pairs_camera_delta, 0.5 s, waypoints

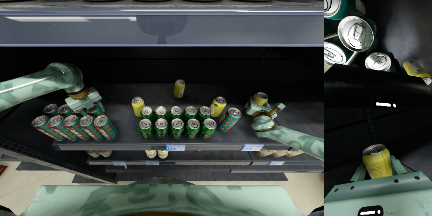R 549 -42 620, 43 -64 64, 90 33 -27, 65. L -318 25 519, 0 64 77, 71 -55 45, 57. Base. Head 0 50. Camera 524, 0 -64 -77

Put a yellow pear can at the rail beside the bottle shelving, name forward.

R: position x=+0 y=-1 z=-2 rotation rx=-0.3 ry=-0.3 rz=+0.3 grip=+14 | L: position x=+0 y=+0 z=-2 rotation rx=-0.3 ry=+0.0 rz=+0.0 grip=+14 | base forward=+0 left=+0 turn_left=+0.0 | head pan=-0.1 tilt=+0.0
